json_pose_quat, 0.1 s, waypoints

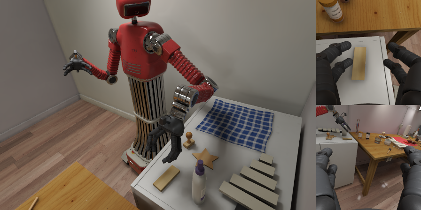R 427 -102 254, 34 94 -7, 92 -32 22, 126, tips 18 -74 147, 18 74 147, -18 74 147, -18 -74 147. L 469 653 128, 69 3 -72, 8 -100 3, 66, tips 18 43 147, 18 -39 147, -18 -39 147, -18 39 147. Camera 748 1011 646, -53 -64 -55, -73 68 -9
{"right": {"position": [0.427, -0.102, 0.254], "rotation": [0.327, -0.551, -0.481, -0.598], "gripper": 0.126, "thumb": [0.018, -0.074, 0.147], "index": [0.018, 0.074, 0.147], "middle": [-0.018, 0.074, 0.147], "ring": [-0.018, -0.074, 0.147]}, "left": {"position": [0.469, 0.653, 0.128], "rotation": [0.001, -0.927, -0.041, -0.373], "gripper": 0.066, "thumb": [0.018, 0.043, 0.147], "index": [0.018, -0.039, 0.147], "middle": [-0.018, -0.039, 0.147], "ring": [-0.018, 0.039, 0.147]}}

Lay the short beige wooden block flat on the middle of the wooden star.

{"right": {"position": [0.428, -0.101, 0.254]}, "left": {"position": [0.462, 0.678, 0.089], "rotation": [0.008, -0.946, -0.029, -0.324], "gripper": 0.065, "thumb": [0.018, 0.041, 0.147], "index": [0.018, -0.041, 0.147], "middle": [-0.018, -0.041, 0.147], "ring": [-0.018, 0.041, 0.147]}}
